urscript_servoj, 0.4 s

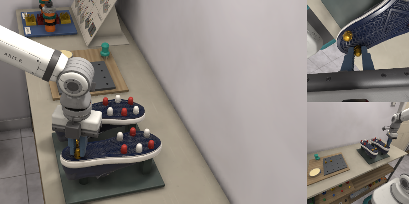R joints 21 -5 117 0 68 -85, 395 -129 938, 0 0 -100, 90 -44 0, 15. Torso joints 294. Base. Camera 281 -868 1663, 30 74 -60, 95 -31 10
servoj([0.3645, -0.0877, 2.0471, -0.0047, 1.1819, -1.4821])
rq_move(221)
set_torso([0.294])
set_base([0.000, 0.000, 0.0000])

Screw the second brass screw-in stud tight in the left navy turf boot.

servoj([0.3650, -0.0865, 2.0463, -0.0043, 1.1835, -0.5728])
rq_move(255)
